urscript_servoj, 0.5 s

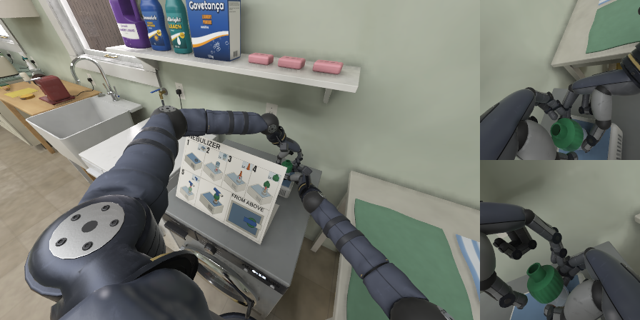R joints 54 -8 -77 53 -2 -21 132, 637 252 106, 14 88 -45, 99 -16 0, 33, tips 16 20 125, 24 68 125, 6 68 125, -10 42 56, -22 42 51. L joints 85 52 -97 83 91 -42 -4, 635 259 151, 0 1 -100, -82 57 0, 57, tips 15 -10 124, 24 -83 125, 6 -83 125, -10 -41 64, -22 -40 57. Torso joints 777. Base. Head 42 42. Camera 112 55 645, 55 50 -67, 67 -74 0
servoj([0.9439, -0.1310, -1.3501, 0.9175, -0.0369, -0.3745, 2.2953]) # right
rq_move(168) # right
set_thumb([0.016, 0.020, 0.125]) # right
set_index([0.024, 0.068, 0.125]) # right
set_middle([0.006, 0.068, 0.125]) # right
set_ring([-0.010, 0.042, 0.056]) # right
set_little([-0.022, 0.042, 0.051]) # right
servoj([1.4902, 0.9024, -1.6990, 1.4486, 1.5851, -0.7335, -0.0743]) # left
rq_move(103) # left
set_thumb([0.015, -0.010, 0.124]) # left
set_index([0.024, -0.083, 0.125]) # left
set_middle([0.006, -0.083, 0.125]) # left
set_ring([-0.010, -0.041, 0.064]) # left
set_little([-0.022, -0.040, 0.057]) # left
set_torso([0.777])
set_base([0.000, 0.000, 0.0000])
set_head([0.7315, 0.7319])

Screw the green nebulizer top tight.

servoj([0.9433, -0.1357, -1.3524, 0.9079, -0.0349, -0.3711, 2.2949]) # right
rq_move(207) # right
set_thumb([0.017, 0.049, 0.116]) # right
set_index([0.022, 0.053, 0.122]) # right
set_middle([0.006, 0.054, 0.120]) # right
set_ring([-0.011, 0.043, 0.056]) # right
set_little([-0.021, 0.041, 0.052]) # right
servoj([1.5730, 0.8396, -1.8192, 1.6191, 0.9619, -0.9840, 1.1566]) # left
rq_move(102) # left
set_middle([0.006, -0.082, 0.125]) # left
set_ring([-0.010, -0.041, 0.066]) # left
set_little([-0.022, -0.040, 0.059]) # left
set_torso([0.776])
set_base([0.000, 0.000, 0.0005])
